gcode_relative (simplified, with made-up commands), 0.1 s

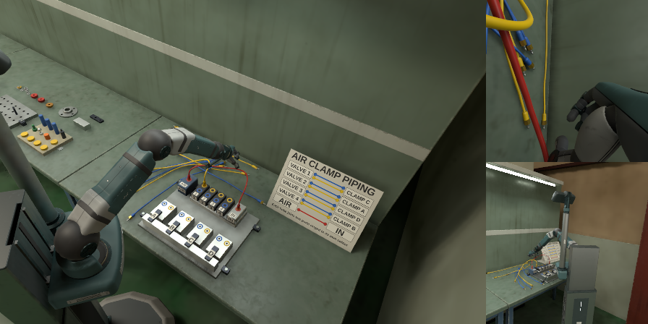R 682 415 134, 59 -17 -79, 27 96 -1, 15, tips 17 26 106, 17 68 108, 6 43 74. Base. Camera 300 -563 1156, 27 66 -70, 95 -30 9

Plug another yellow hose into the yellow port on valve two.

G91 G1 X10.7 Y6.9 Z-18.4 A0.0 B0.0 C0.0 S15.3
